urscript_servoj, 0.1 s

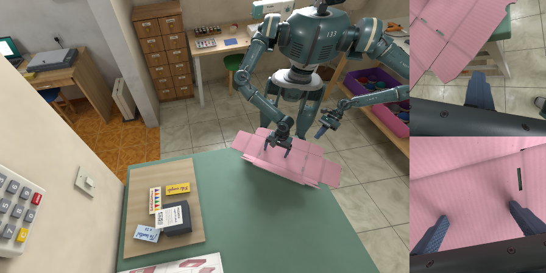R joints 69 15 -101 76 -112 69 -102, 482 -45 816, 9 -2 -100, -17 -99 0, 100. L joints 50 62 -114 128 -16 -45 38, 315 161 821, 56 -37 -74, -83 -29 -48, 0. Torso joints 465. Base. Camera 1156 -134 1727, -57 -27 -78, -34 94 -8
servoj([1.2089, 0.2611, -1.7614, 1.3320, -1.9567, 1.2026, -1.7853]) # right
rq_move(24) # right
servoj([0.8800, 1.0790, -1.9880, 2.2255, -0.2866, -0.7768, 0.6549]) # left
rq_move(255) # left
set_torso([0.465])
set_base([0.000, 0.000, 0.0000])

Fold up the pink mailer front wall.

servoj([1.1938, 0.2539, -1.7684, 1.3118, -1.9659, 1.1829, -1.7890]) # right
servoj([0.8767, 1.0750, -1.9860, 2.2220, -0.2941, -0.7796, 0.6593]) # left
set_base([0.000, 0.000, 0.0001])
